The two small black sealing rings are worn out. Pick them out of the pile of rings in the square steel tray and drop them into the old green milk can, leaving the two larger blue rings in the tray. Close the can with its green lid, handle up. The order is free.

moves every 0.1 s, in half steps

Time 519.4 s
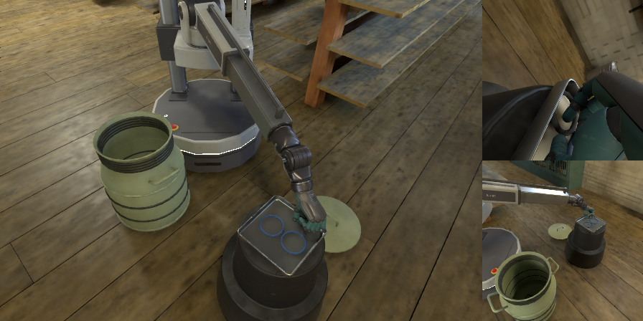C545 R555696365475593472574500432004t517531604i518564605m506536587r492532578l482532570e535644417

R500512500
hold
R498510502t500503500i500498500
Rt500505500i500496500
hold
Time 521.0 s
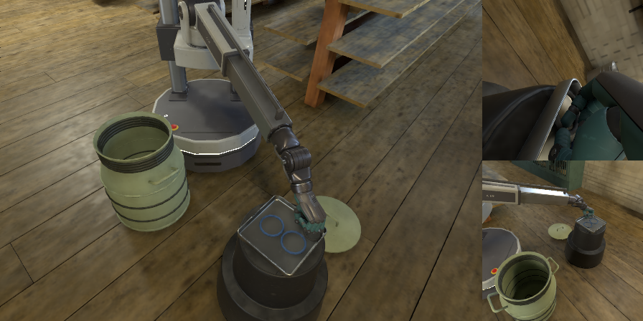C545 R555697365475593472574500432000t517539603i520555602m506535584r492531575l482531567e535645417

R498492500m500498496r500499496l501499496
R498484500m500498496r500499496l501500497
R498476500t501504498i501497498m500499496r500499496l501500497
R500470500t500503499i500498499m500499496r500499496l501500497
R500460500m500500497l501500499
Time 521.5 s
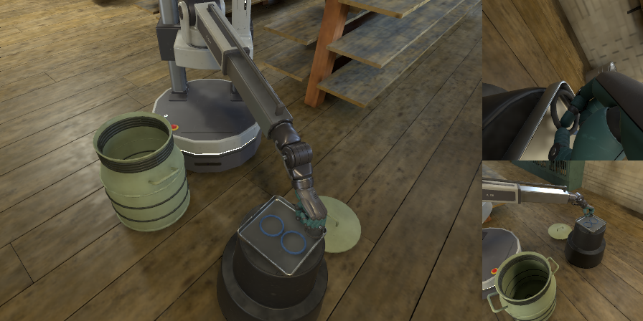C545 R555692366475593472574500432000t517539604i519555603m506533578r492529570l483531562e535641418

R500450500
R498446500
R500446498
R498460498
hold
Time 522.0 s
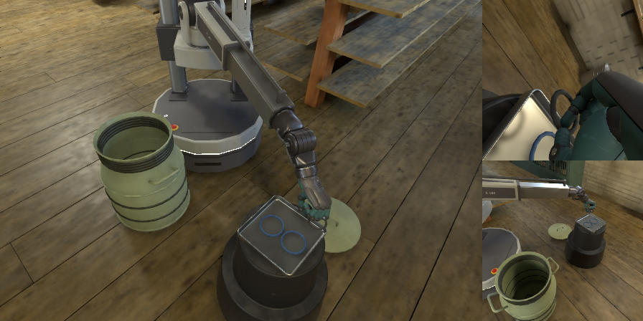C545 R555680366475593472574500432000t517539604i519555603m506533577r492529570l483531562e535630418

hold
R500500500
hold
hold
R487496508501502494500
R470492516504504487500
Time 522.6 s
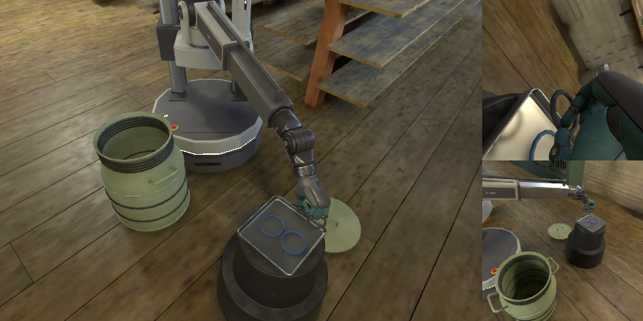C545 R554680367477594473573499432000t517539604i519555603m506533577r492529570l483531562e534629418

R449486529507506479500
R434484539509508473500
R423482546512512468500
R419482546514512466500m500500501
R415482547514512466500
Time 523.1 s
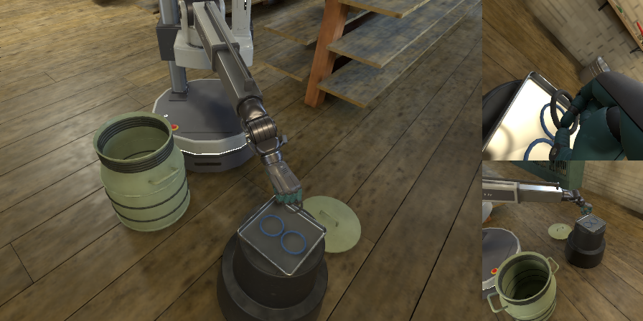C545 R536675378500599483565487425000t517539604i519555603m506533577r492529570l483531562e511627427

R415482549512512466500i501497498m500500499
R417482549514512466500t501504498i501496498m500500498r499500497l501500499
R417482547514512464500m500500497l501500498
R417482547514512466500t501505497i501495497m500499496r500500496l501500497
R417484549512510466500m500499496r500500496
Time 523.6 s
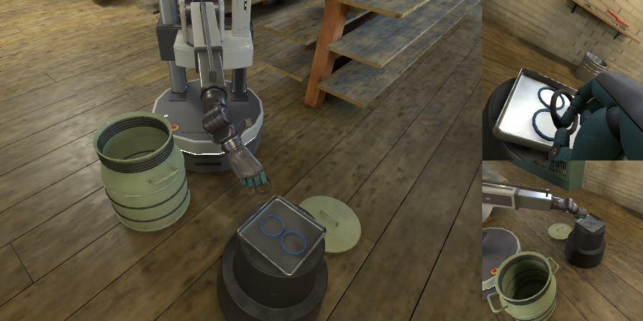C545 R516671391529595493551478417000t517539604i520555603m507533574r492529567l483531559e484626438

R415484549512510466500m500500496r500500496l500500498
R414486551514512466500t500506497r500500496
R412486553514512466500m500500498
R406488556514512466500
R403490559512512468500
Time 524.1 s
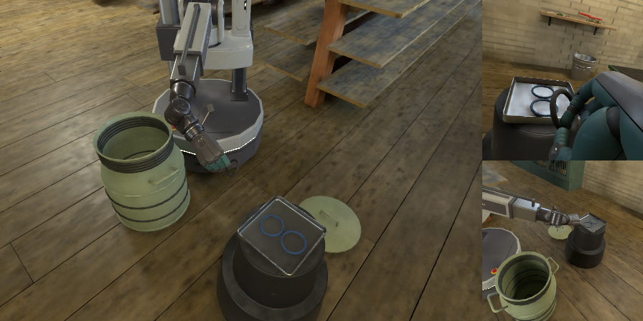C545 R494666405557582498534474409000t517539604i520555603m507532570r492529564l482531557e458629452

R403494561510510470500
R403496561509510475500
R401498563509510477500
R401502563508510481500
R403504563508508485500
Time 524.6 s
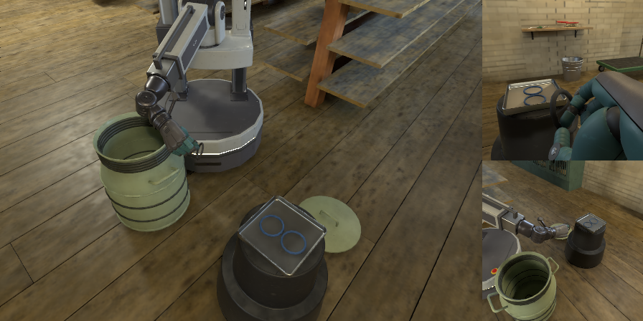C545 R469665421573569496519474405000t517539604i520555603m507532570r492529564l482531557e434634469

R403508563507508489500
R403510561505506491500
R405512560503506496500
R405516562502506498500
R405518562502504500500
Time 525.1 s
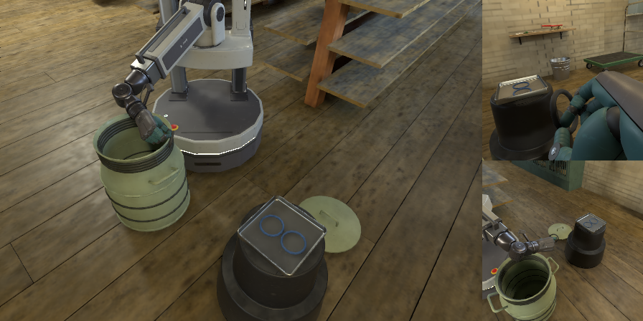C545 R444667437577564492511475404000t517539604i520555603m507532570r492529564l482531557e415637486

R405518562502504502500
R405518562502504502500
R405518562502504502500
R405518560502504502500
R405518560502506502500
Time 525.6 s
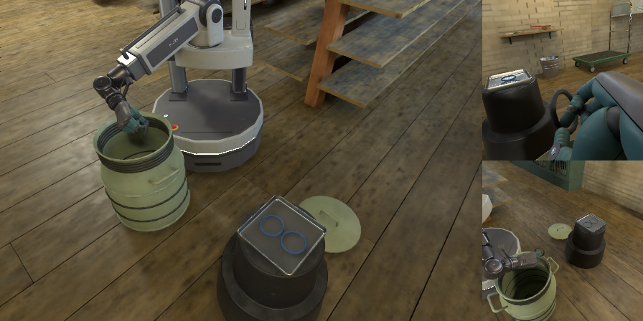C545 R420671454576564488506475403000t517539604i520555603m507532570r492529564l482531557e396640500

R410518558502504502500
R416516555502504502500
R435514540
R457510526502502502500t500504498i500496498l501500500
R477506513t500502499i500499499r500500499
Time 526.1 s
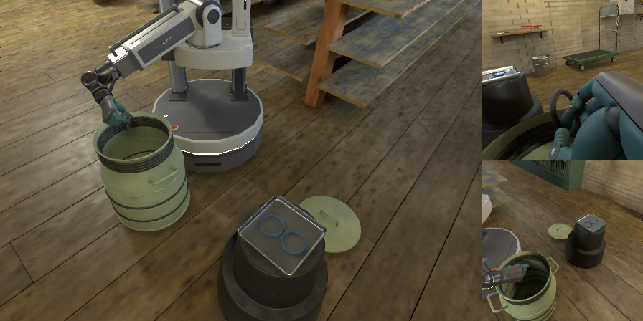C545 R403673464575564485502475403000t517539604i520555603m507532570r492529564l482530557e382643511

Rt500499500i500501500r500500501l500500501
Rr500500501l500500501
Rt500498500i500501500r499500500
R500502498t500496500i499505501m500501506r500500503l500500502
Rt500493500i498508502m500502509r499501507l500501509
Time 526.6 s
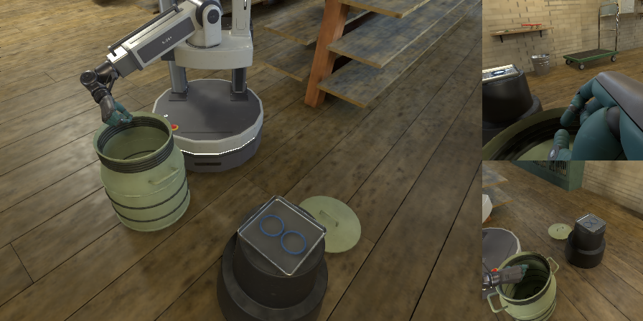C545 R402674465575564486502476403000t517536604i519558603m507533573r492529566l482530559e381643511

Rt500490501i498510502m500502509r500501506l500501507
Rt499490499i498511501m500500507l500501504
Rt500493500m500501506r500501503l501500505
Rm500501505r499501503l500501506
Rr499501503l501501504
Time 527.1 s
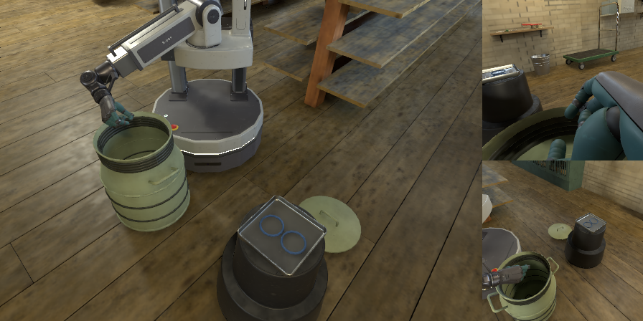C545 R402674465575564486502476403012t517525604i517571605m507535584r492531575l482531568e381643511

Rm500501503r499501503l500501502
Rm500501502l500501502
Rr500500502
Rl501501502
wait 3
R502500498
R502502498
hold
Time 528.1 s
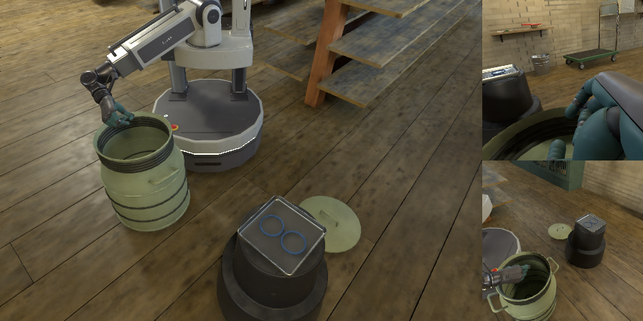C545 R403674465575564486502476403013t517525604i517571605m507536586r491531578l482532570e381643511

hold
R502500500
hold
Rt500499501i500501502m499501501
Rt501495506i499508509m499506511
R500500498t501483515i502520515m498522527
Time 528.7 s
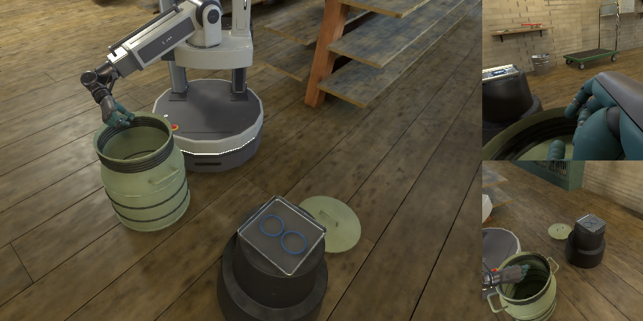C545 R403674465575564486502476403016t517524606i517573608m506537589r491531578l482532570e381643511

Rt500473516i505528512m499552535
Rt497471511i504522505m501560525
Ri505510500m502542510
Rt498490500i503505499m502524500
Rt500497500
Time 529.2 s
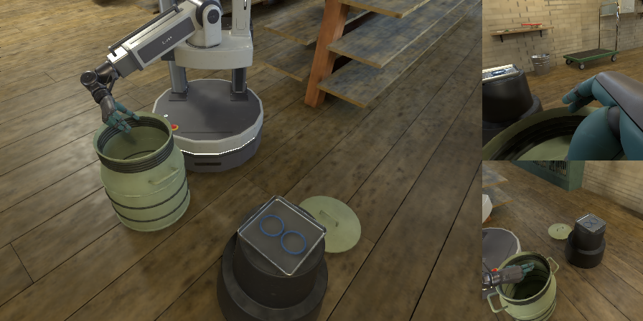C545 R403674465575565486502476403093t515491622i523601620m506599623r491531578l482532570e381643511

Rt500499500
R509500495498498500500t500504500i501498501m500495500
R525498487494496501500t500507500i500494502m500490500
R545494474490492501500t500510500i500491503m500488500
R568490461484486504500t500511500i500490503m500489500
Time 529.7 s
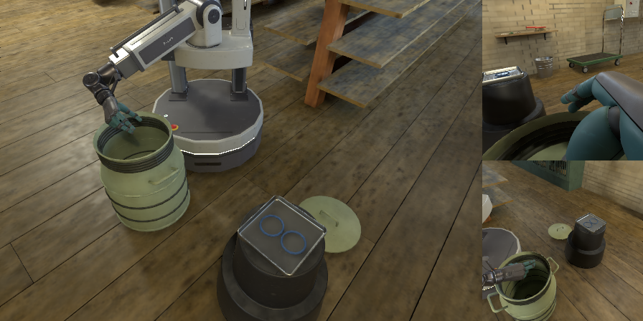C545 R408673462575564486505472404084t515497622i524598621m507595623r491531578l482532570e385643509

R587488453480484504500t500511500i500490502m500489500
R596488450476482505500t500511500i500490501m500489500
R598488449476482505500t499510500i500489501m500495500
R600488447474482505500t499507500i500495500m500495500
R600488449474482505500t500505500i500496500
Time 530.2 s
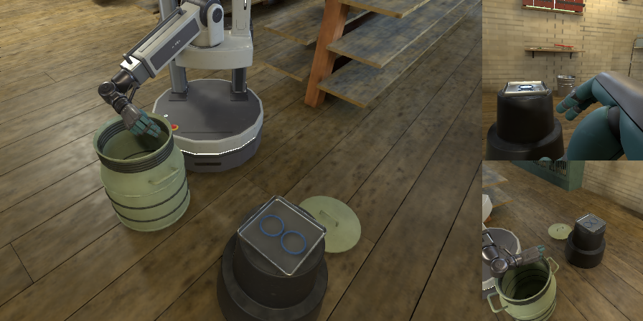C545 R432670450574565485522455414055t515512622i524582623m507583623r491531578l482532570e401644497

R601490451474480505500t500499500i500498500
R603492453477480507500t500500499i500498500
R605492455475480507500t500499500i500501500
R606494458475480507500t500504499i500498500m500497499r500500498l501500499
R604496461475480507500t500500501i500500499m499500500r500500499l501500500
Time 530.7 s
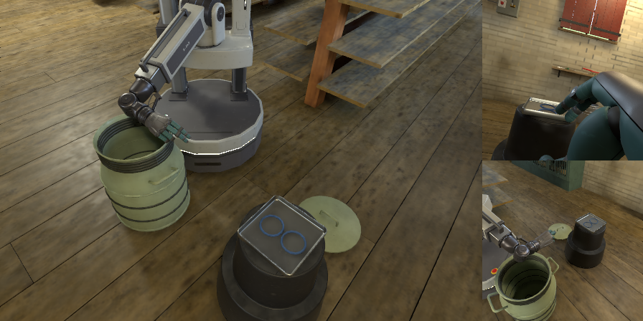C545 R459668438573567484540440431051t515514622i524581623m507580623r491531578l482532570e419645483

R606498462475480507500t500501500i500501500m500499500
R609500466475480509500i500501500m500501500l500500501
R609500470475480509500i500499500
R609502472475478511500i500499500m500501500
R610504474475478511500i500499500
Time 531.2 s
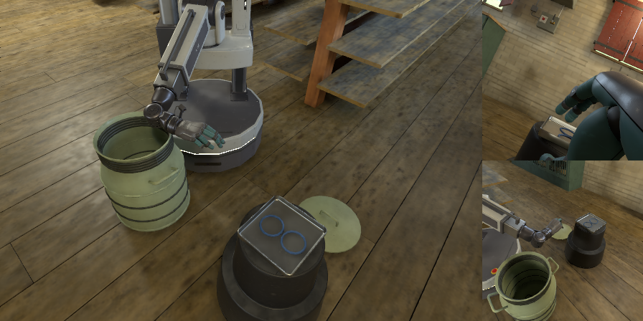C545 R487668430570570483557432455050t515515622i524580623m506580623r491531578l482532570e440645470

R610506478475478513500
R611510482473478513500
R611512488473478513500
R612514490474478515500
R614514494474476515500
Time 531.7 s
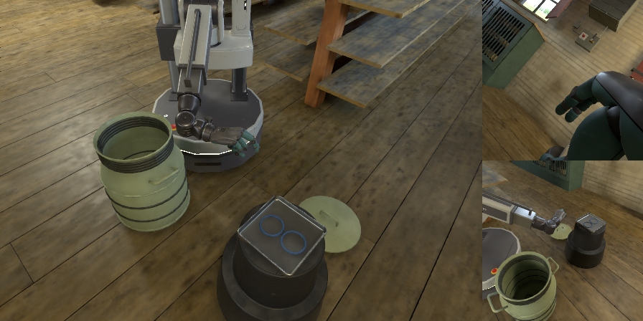C545 R515671426564574480572433483050t515515622i524580623m506580623r491531578l482532570e463645460

R613516498476476517500
R611520502476478517500
R610522506476478517500
R610524510476478519500
R608526513474478519500
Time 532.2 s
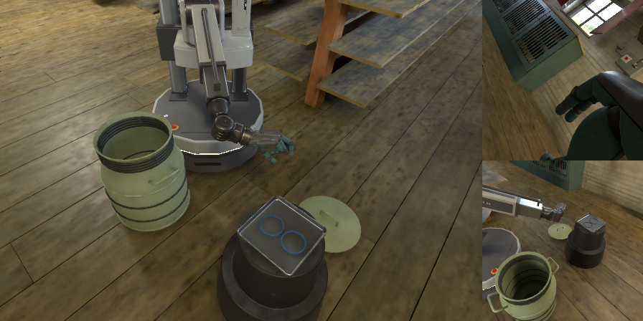C545 R544677427556579476583445513050t515515622i524580623m506580623r491531578l482532570e488644455

R607526517474478519500
R607526517476478519500
R607526517476480519500
R607528517476480519500
R607528519476478519500
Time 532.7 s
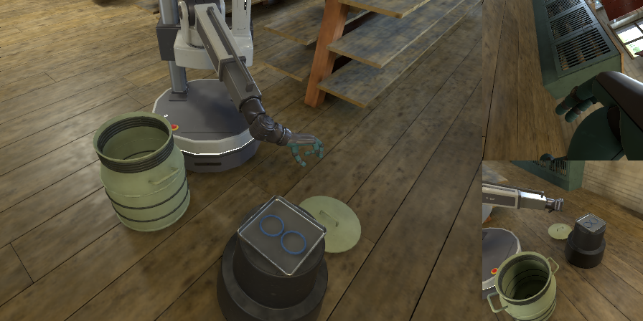C545 R572684431547582468586466539050t515515622i524580623m506580623r491531578l482532570e516644455

R607528519476478521500
R605526519476478521500
R605526517476480519500
R597524516478480517500
R580520514482484514500
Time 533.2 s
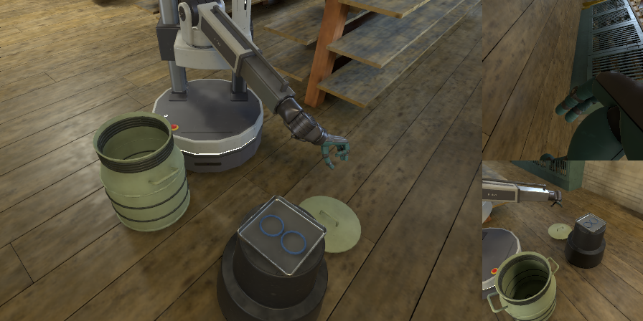C545 R599692436539583459580492559050t515515622i524580623m506580623r491531578l482532570e546644457

R558514511487488510500
R533508506493494505500
R514502502
R502500500
hold
hold
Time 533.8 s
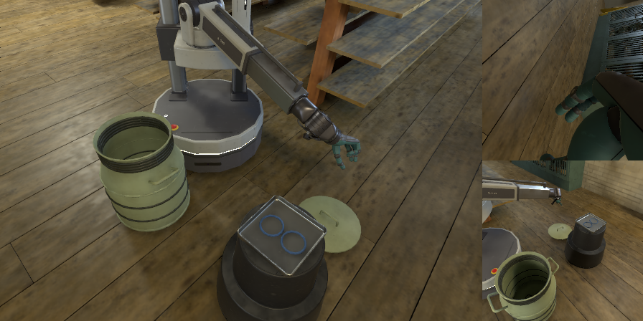C545 R608694438537582456577500564050t515515622i524580623m506580623r491531578l482532570e555645458

hold
hold
hold
R498498500
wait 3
R498502498
R498508498e500508498
R500518498e502518498
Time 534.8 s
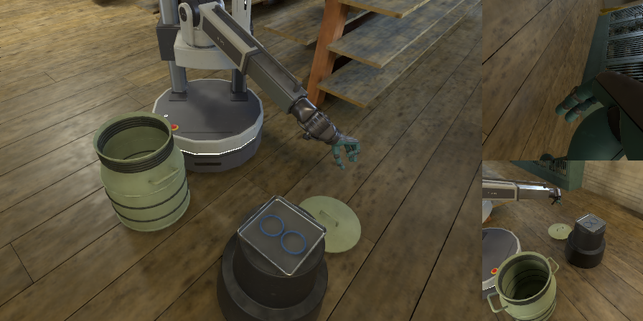C545 R607694438537582456577500564050t515515622i524580623m506580623r491531578l482532570e555645458

R500528500e502530498
R500536500e502538500
R500544500e502546498
R500554500e502554498
R498562500e502560498
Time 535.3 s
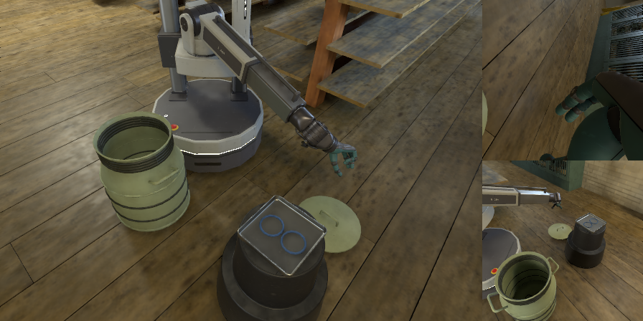C545 R608705438537582456577500564050t515515622i524580623m506580623r491531578l482532570e555656458

R498554498e500554498
R500548498e502548498
R500544500e502546498
R500546500e502546500
R500544500e502546498
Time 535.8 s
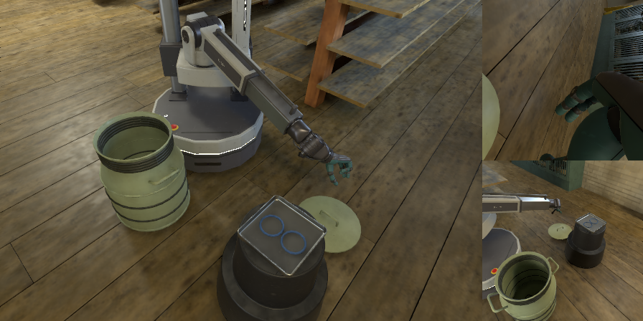C545 R608719438537582456577500564050t515515622i524580623m506580623r491531578l482532570e555670458

R500546498e502546498
R498546500e500546498
R498546500e500546498
R500548500e502548498
R500546498e502548498
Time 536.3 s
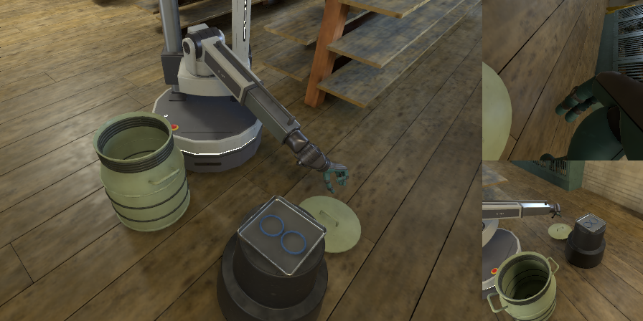C545 R608731438537582456577500564050t515515622i524580623m506580623r491531578l482532570e555682458

R500548500e502548498
R500548500e500548498
R500544500e502544498
R498542498e500544498
R498544500e500546498
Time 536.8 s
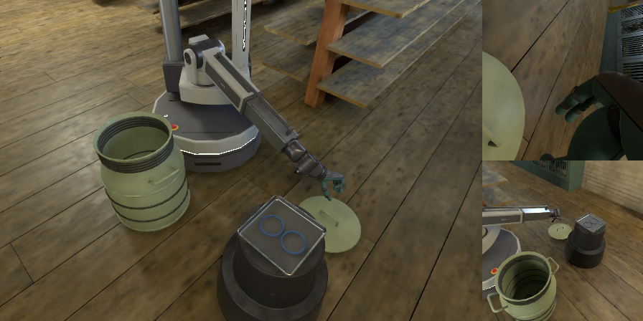C545 R607743438537582456577500564050t515515622i524580623m506580623r491531578l482532570e555694458

R500546500e502546498
R500542500e502544498
R500532500e502536498
R500524500
R500514500e500516500
